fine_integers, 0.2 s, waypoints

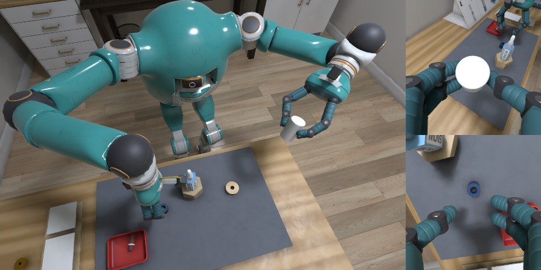R 550 -247 953, 0 -1 -100, 96 -27 1, 40, tips 0 -29 146, 12 28 147, -12 29 147. L 551 102 1096, 35 -79 -51, -92 -40 0, 25, tips 0 22 145, 12 -20 146, -12 -20 146. Base. Camera 744 -187 1496, -52 18 -84, 35 94 -1
54959,-24680,95278,24910,18940,-97,3974,0,-2857,14595,1151,2800,14685,-1151,2852,14691,55116,10189,109603,19587,-12835,11182,2487,0,2162,14480,1152,-2031,14624,-1152,-2039,14617,0,0,0

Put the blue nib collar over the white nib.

54883,-24633,91549,24538,19519,39,3994,0,-2868,14592,1151,2776,14678,-1152,2820,14686,55117,10212,109611,19588,-12835,11182,999,0,-229,13481,1151,112,13761,-1151,-75,13844,-6,0,-1
